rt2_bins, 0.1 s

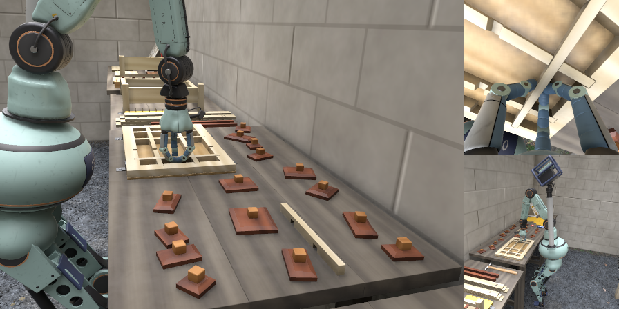R 292 -34 22, 1 5 -100, -2 -100 -5, 8, tips 0 -17 145, 6 7 142, -5 7 141. Base. Camera 129 -1072 388, 29 90 -32, 96 -29 4

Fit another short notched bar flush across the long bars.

0 128 128 128 128 128 128 255 128 128 128 128 128 128 128 128 128 128 128 128
